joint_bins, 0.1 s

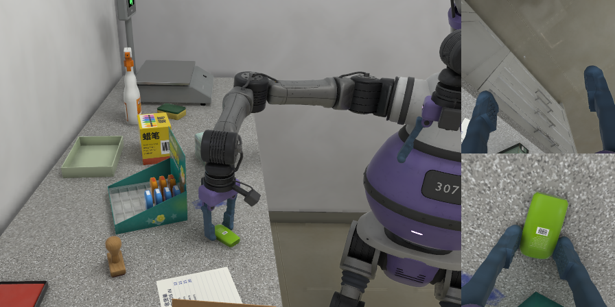R joints 97 61 -99 75 -86 88 -54, 541 -485 20, 0 0 -100, 92 -39 0, 39. L joints 123 -4 -94 67 -57 97 -108, 438 -82 240, 0 0 -100, 0 100 0, 100. Torso joints 196. Camera 1213 -182 607, -82 -34 -47, -39 92 2

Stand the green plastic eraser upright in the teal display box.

130 129 129 130 128 130 136 87 128 128 128 128 128 128 128 255 128
